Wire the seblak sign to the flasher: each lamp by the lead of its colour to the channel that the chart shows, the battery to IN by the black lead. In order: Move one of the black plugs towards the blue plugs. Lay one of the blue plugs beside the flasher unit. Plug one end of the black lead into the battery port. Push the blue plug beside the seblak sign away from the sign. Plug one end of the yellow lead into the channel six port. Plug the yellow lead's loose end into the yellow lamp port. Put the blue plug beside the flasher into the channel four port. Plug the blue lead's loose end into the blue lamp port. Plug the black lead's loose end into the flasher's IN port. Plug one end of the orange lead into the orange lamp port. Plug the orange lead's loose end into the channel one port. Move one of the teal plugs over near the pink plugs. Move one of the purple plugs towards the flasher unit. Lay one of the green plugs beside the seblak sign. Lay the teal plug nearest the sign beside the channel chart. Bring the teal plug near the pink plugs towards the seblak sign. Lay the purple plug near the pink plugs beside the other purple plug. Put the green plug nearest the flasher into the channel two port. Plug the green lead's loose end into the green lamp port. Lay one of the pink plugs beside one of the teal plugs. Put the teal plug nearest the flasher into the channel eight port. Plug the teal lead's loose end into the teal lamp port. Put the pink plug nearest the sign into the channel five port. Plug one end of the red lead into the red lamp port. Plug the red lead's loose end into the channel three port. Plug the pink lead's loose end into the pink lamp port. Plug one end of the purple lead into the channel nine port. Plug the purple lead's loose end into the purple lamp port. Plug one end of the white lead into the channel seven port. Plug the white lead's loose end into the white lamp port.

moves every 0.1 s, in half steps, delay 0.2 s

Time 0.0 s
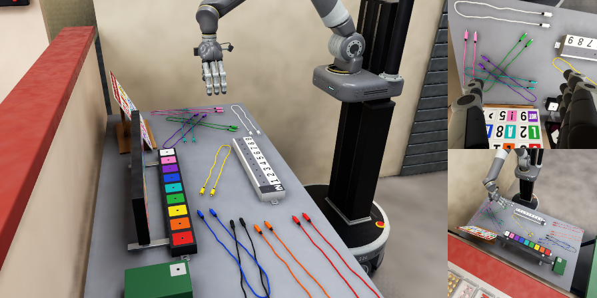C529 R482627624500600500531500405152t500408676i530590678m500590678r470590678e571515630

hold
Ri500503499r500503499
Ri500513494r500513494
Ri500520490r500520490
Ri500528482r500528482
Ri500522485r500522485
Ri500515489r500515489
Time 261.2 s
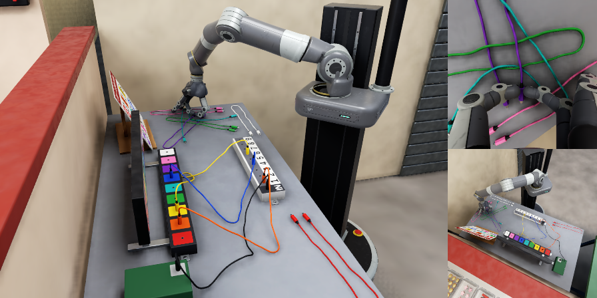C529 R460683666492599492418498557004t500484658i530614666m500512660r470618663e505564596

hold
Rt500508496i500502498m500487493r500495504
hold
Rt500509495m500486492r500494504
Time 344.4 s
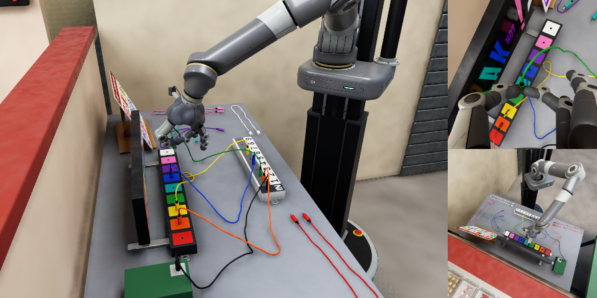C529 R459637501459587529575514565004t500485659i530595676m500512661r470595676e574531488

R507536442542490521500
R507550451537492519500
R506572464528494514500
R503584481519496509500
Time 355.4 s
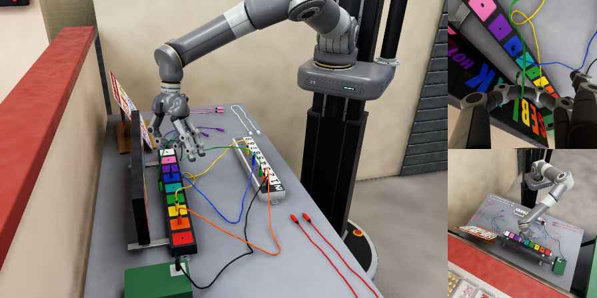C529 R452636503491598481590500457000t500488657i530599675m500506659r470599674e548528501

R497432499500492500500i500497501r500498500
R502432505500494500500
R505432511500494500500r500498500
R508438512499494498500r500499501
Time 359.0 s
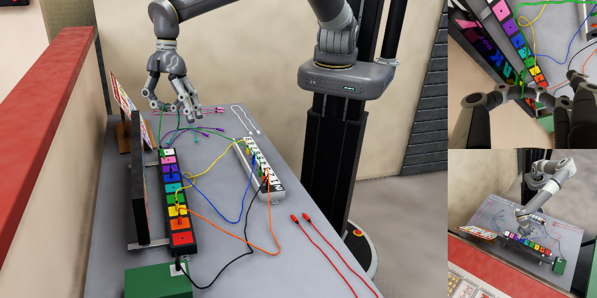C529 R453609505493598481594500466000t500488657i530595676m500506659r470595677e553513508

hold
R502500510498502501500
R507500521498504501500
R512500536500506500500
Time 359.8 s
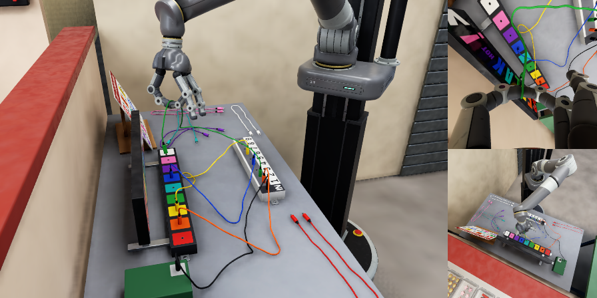C529 R457609516491598481592500460000t500488657i530595676m500506659r470595677e554510510

R521506567500512500500
R519510566500512500500
R517516567502512499500
R516522565502512499500
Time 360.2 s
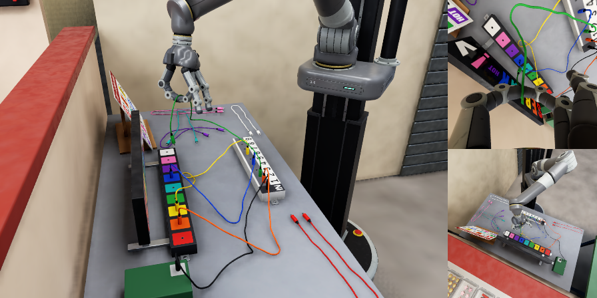C529 R462611531489598481587500451000t500488657i530595676m500506659r470595677e555506513

R516526565502512499500
R516526565500512500500
R516528565500510500500
R513532562500512500500
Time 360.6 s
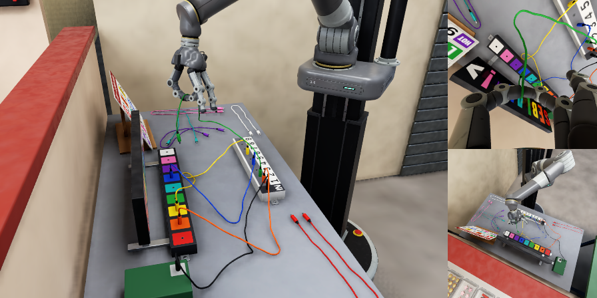C529 R465616546488598483582500443000t500488657i530595676m500506659r470595677e552506515

R510538557502512499500
R506546548502512499500
R504552538500512500500
R501560532500512500500
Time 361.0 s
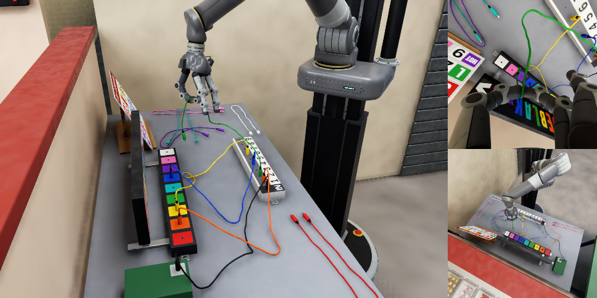C529 R467625558487598484577500436000t500488657i530595676m500506659r470595677e545509517

R498564529500512500500
R498560521500510500500
R499552513501510502500
R500538509501508502500
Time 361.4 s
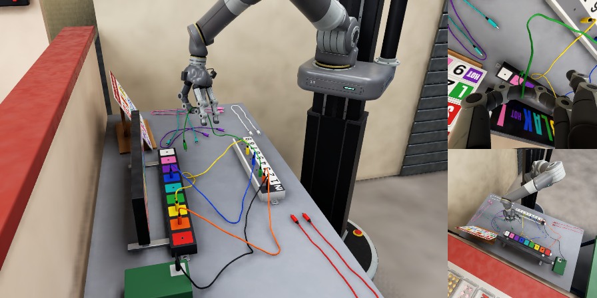C529 R467639565486598485571499430000t500488657i530595676m500506659r470595677e536517517

R500524504
R498516505
R499514507
R498520514500502500500
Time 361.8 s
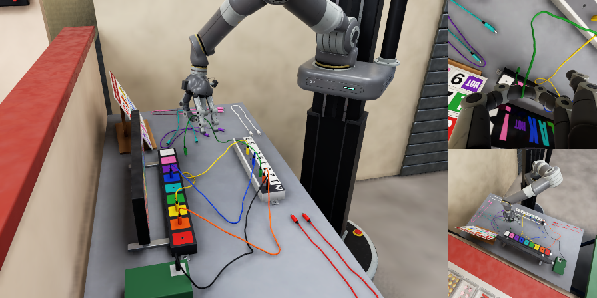C529 R467645566485598486569500427000t500488657i530595676m500506659r470595677e533522517

R495528522
R492530532
R491528539
R490524542
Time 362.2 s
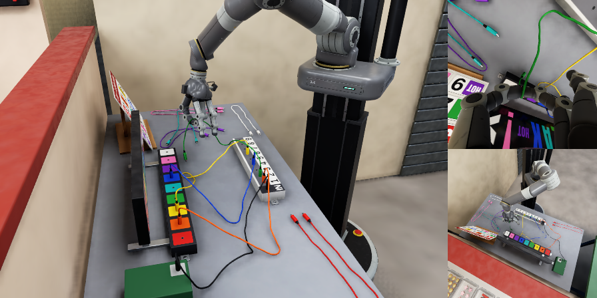C529 R466651571485598486568500427000t500488657i530595676m500506659r470595677e528526519

R489524544
R490528546
R489530544
R491532543
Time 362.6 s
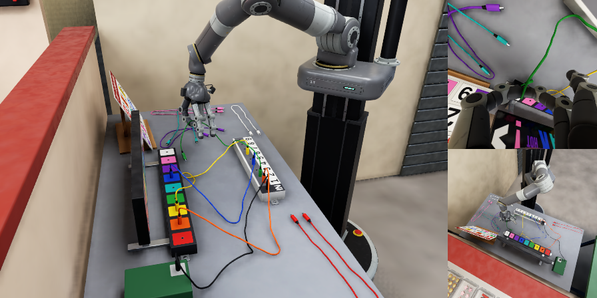C529 R464657581485598486568500427000t500488657i530595676m500506659r470595677e520531526

R492532541
R492534541
R491534539
R491534539
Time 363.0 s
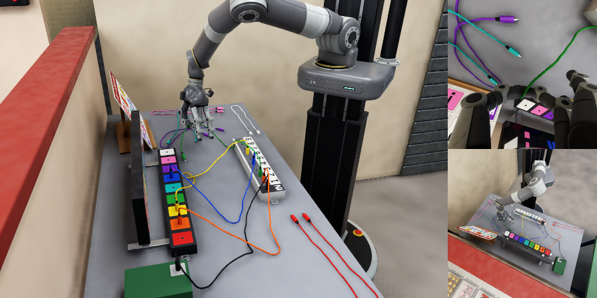C529 R461665590485598486568500427000t500488657i530595676m500506659r470595677e513537533

R491534539
R491530539
R491524535
R494516525
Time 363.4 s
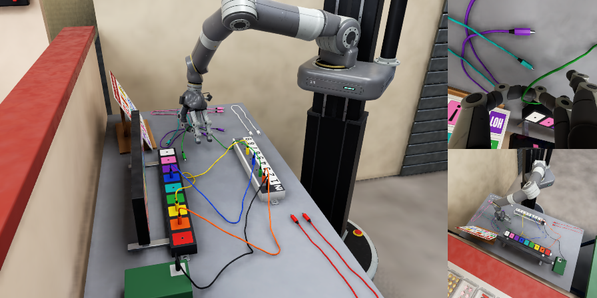C529 R459672599485598486568500427000t500488657i530595676m500506659r470595677e508544540

R497508517
hold
hold
hold
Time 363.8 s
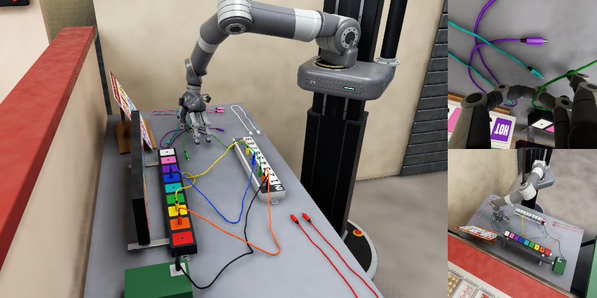C529 R458675603485598486568500427000t500488657i530595676m500506659r470595677e506547544

R500500500
hold
hold
hold
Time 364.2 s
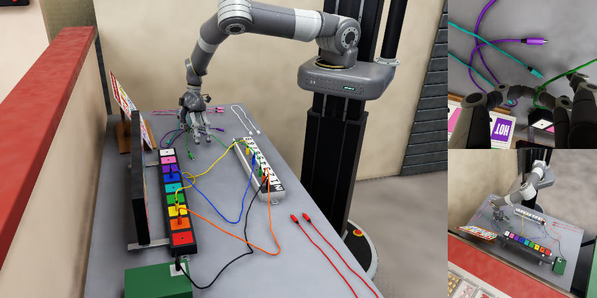C529 R458675603485598486568500427000t500488657i530595676m500506659r470595677e506547544

hold
hold
hold
hold
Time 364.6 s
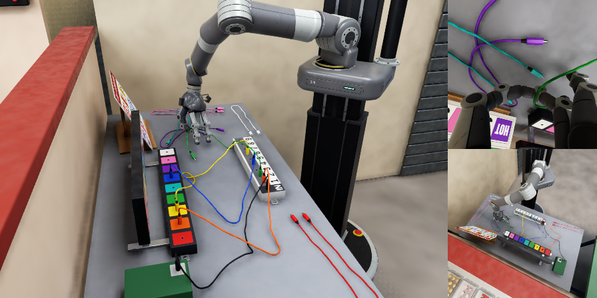C529 R458675603485598486568500427000t500488657i530595676m500506659r470595677e506547544

hold
hold
hold
hold
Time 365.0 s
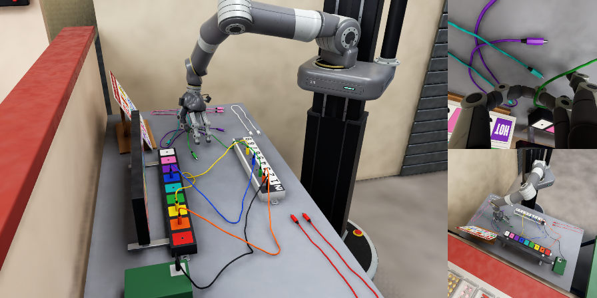C529 R458675603485598486568500427000t500488657i530595676m500506659r470595677e506547544

hold
hold
hold
hold
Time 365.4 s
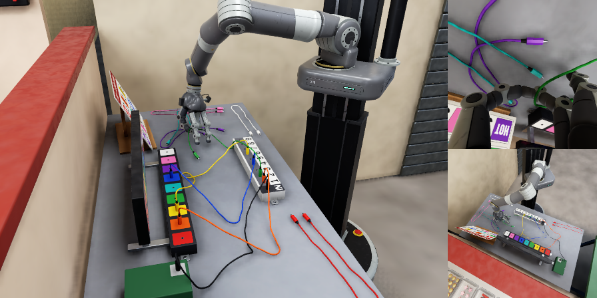C529 R458675603485598486568500427000t500488657i530595676m500506659r470595677e506547544

hold
R502500499497500497500
R501500497491500491500t500505496i500504498m500490493r500504498
R503500497485500487500t500492499i500516492m500507498r500515491
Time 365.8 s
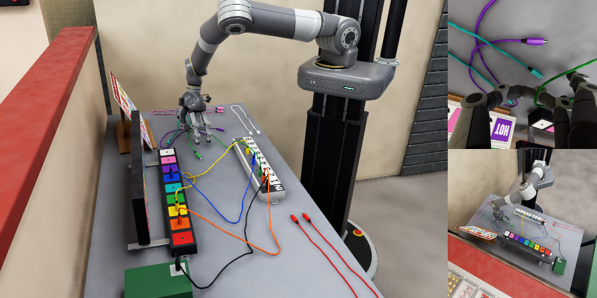C529 R459675603486598485568499427000t500488657i530595676m500506659r470595677e505547544

R503500497481500482500t500480502i500527483m500523501r500527483
R505500496478500481500t500477503m500527502
R506498493478498479500i500514489m500522502r500517488
R506498495477500478500i500508494r500507494
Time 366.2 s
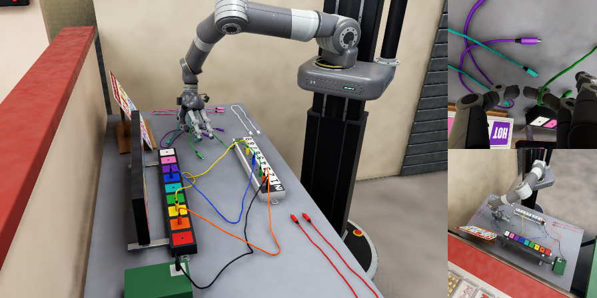C529 R460675602498596472567481428024t500475658i530617663m500522660r470618663e502548554

R508498494477500478500
R508494494478500481500
R506490493482500484500t500499499
R504486494486500489500t500500499
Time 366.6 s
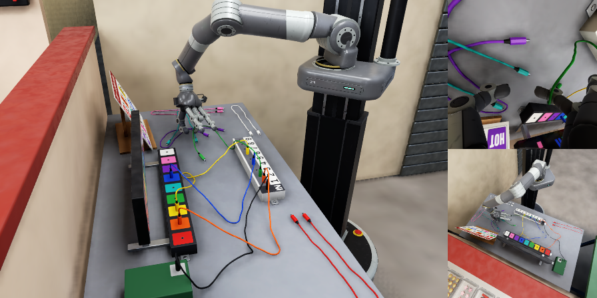C529 R462674600512589457562459433045t500465659i530625657m500533660r470624657e499552566

R505482496490500493500
R505472496497500499500
R503460497504500505500
R503450497511500510500
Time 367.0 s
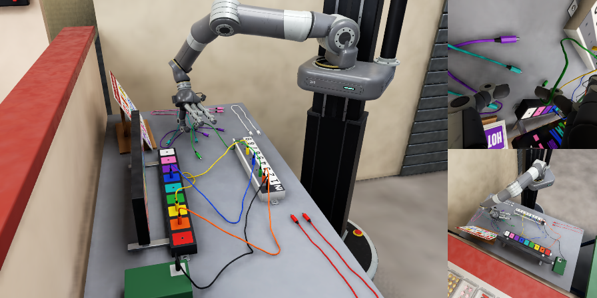C529 R463669599517585451559451436045t500465658i530625657m500533660r470625657e499551570

R504446498518500516500
R501446497521500517500
R503454497518500516500
R502474499511498510500
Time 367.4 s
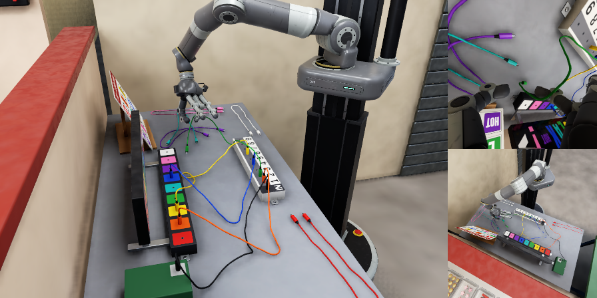C529 R463658598507592461564466431045t500465658i530625657m500533660r470625657e504538558

R500492500
hold
hold
hold
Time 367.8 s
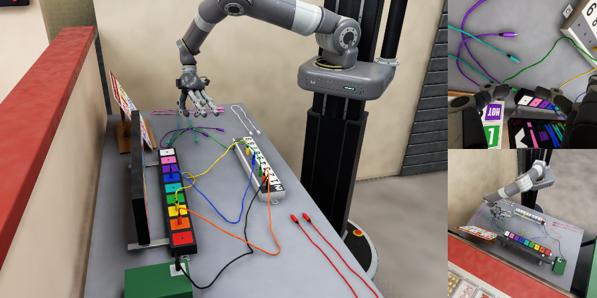C529 R463655598503594466566473430045t500465658i530625657m500533660r470625657e507534554

hold
hold
hold
hold
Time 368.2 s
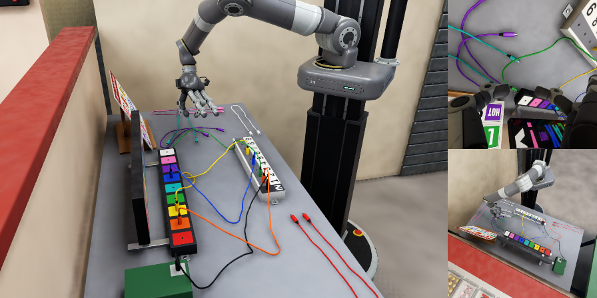C529 R463655598503594466566473430045t500465658i530625657m500533660r470625657e507534554

hold
R493500494497494503500t500501500m500497500
R481500487490484507500t500510500m500488500
R465500476481470515500
R450504466473456523500t500513500m500489500
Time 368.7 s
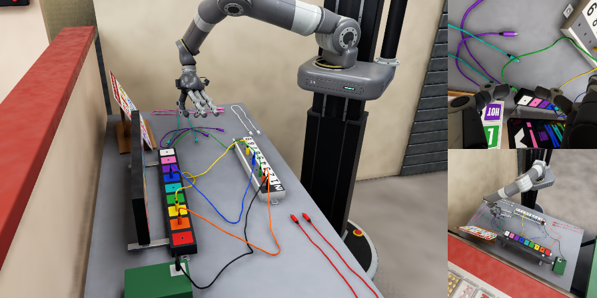C529 R462655597503593464569472433044t500465658i530625657m500532660r470625657e506534556

R440516459470450531500t500505498i500498502m500494497r500499501
R439532457470450535500t500499500i500499500m500497500r500500499
R451552465473460532500t500500499i500500499
R465564476479472522500t500502500i500501499r500501499
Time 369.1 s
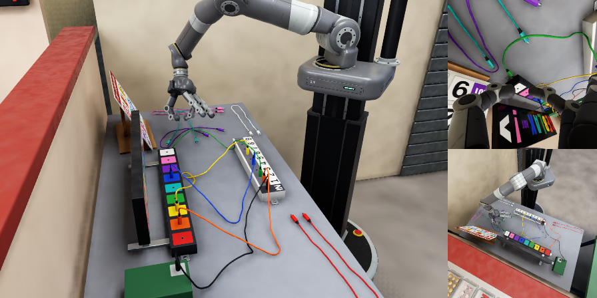C529 R450657589501585447591477466020t500476658i530624657m500520659r470624657e502539571

R481554487489486514500t500502500
R493536494t500507496i500498502m500488494r500501499
R499516498t500503500i500500501m500499500r500503497
Rt500505498i500497503m500493497r500501499
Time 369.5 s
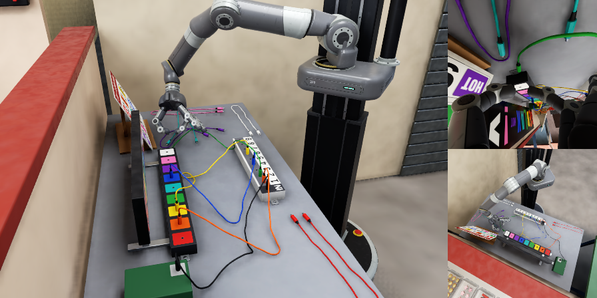C529 R443669584501577437598488487020t500476658i530625656m500519660r470622659e499551579

R501502502t500500502i500501499m500506503r500505496
Rt500499501i500501499
R501504497
R500518489
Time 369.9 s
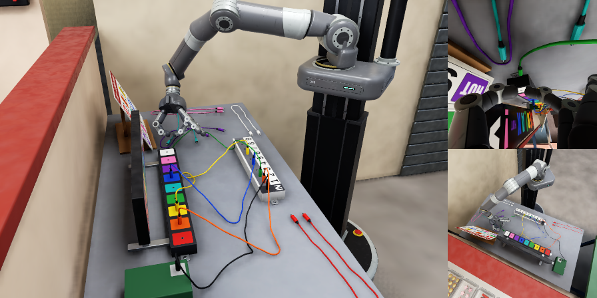C529 R443670584500578437598488486012t500480657i530623658m500515658r470622659e499551579

R498536481502502499500
R497542479
R498540481503502501500
R500532489503502501500
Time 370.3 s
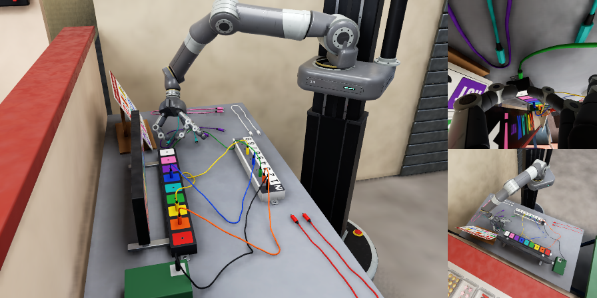C529 R443676581500578437598488485017t500479658i530625657m500519660r470625657e498556577

R499524498
R500516500
R500508500
R500504500
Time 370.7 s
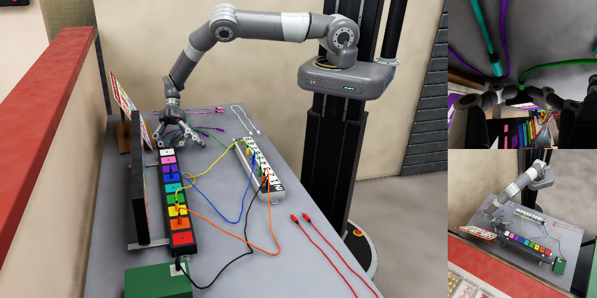C529 R443682580499579438598488484017t500479658i530625657m500519660r470625657e498560576

hold
hold
R500498500t500506500m500495500
hold
R502498499m500495500
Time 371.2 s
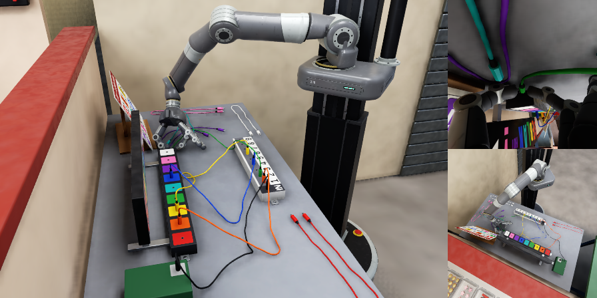C529 R443683580499579438598489484016t500479658i530625657m500518660r470625657e498560576

Rt500504500m500495500
R500498500t500503500m500495500
Rt500503500m500495500
Rt500505496i500497503m500489493r500497503
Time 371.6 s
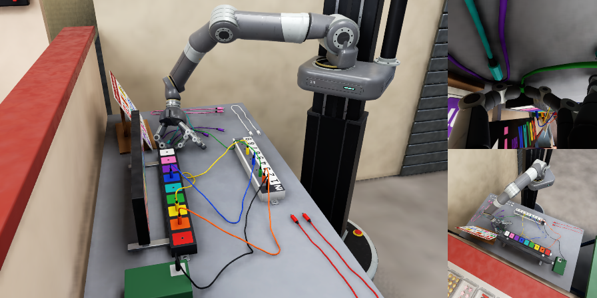C529 R443683579499579438598489484005t500485658i530625657m500513661r470625657e498560576

Rt500512491i500493506m500479485r500493506
Rt500517487i500493506m500471477r500493506
Ri500492506r500492506
R500500500t500519487i500492506m500469477r500492506
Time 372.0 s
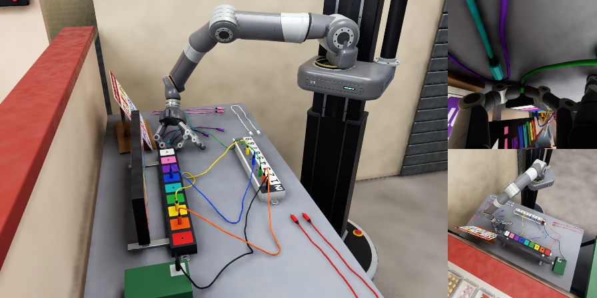C529 R443683579499579438598489484004t500485658i530620661m500513661r470620661e498560576

Ri500492506r500492506
R500498500i500492506r500492505
R501496502i500492505r500492505
R500490504i500492505r500492505
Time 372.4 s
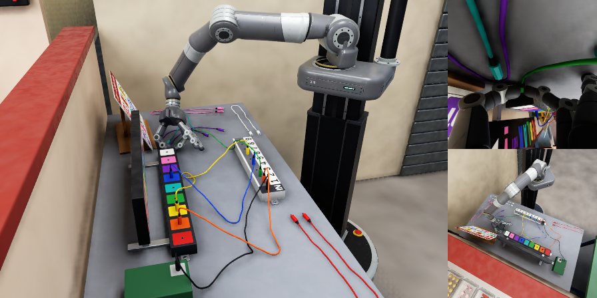C529 R443682580500579438598488484004t500485658i530615665m500512661r470611668e498560576

R501482506i500492505r500492505
R501472506i500492505r500492504
R500462504i500492505
R501462502i500492505r500496502
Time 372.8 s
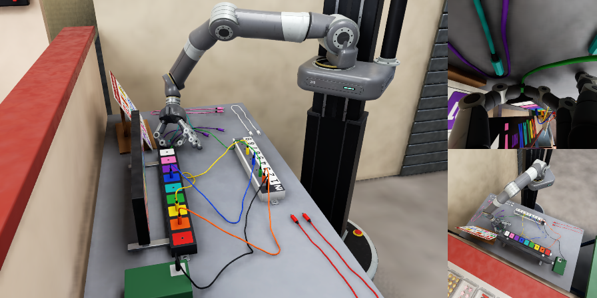C529 R443678581499579438598489484004t500485658i530606671m500512661r470601674e498556576

R500466500i500493503r500496502
R500480500
R500492500
Ri500498501
